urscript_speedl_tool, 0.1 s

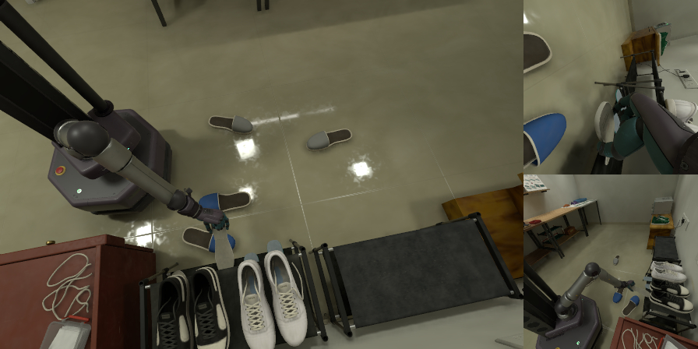R -219 1076 170, 14 81 -57, 98 -1 21, 37, tips 15 11 125, 15 80 125, 6 45 63, -10 42 57, -22 41 51. Base. Camera 1308, -3 93 36, 100 3 0

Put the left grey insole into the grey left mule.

speedl(in_tool([0.061, 0.007, -0.135, 0.00, 0.00, 0.00]), a=5)
rq_move(198)
set_thumb([0.000, 0.000, 0.000])
set_index([0.000, 0.000, 0.000])
set_middle([0.000, 0.000, 0.000])
set_ring([-0.008, 0.015, -0.015])
set_little([-0.003, 0.010, -0.009])
set_base([0.000, 0.000, 0.00])
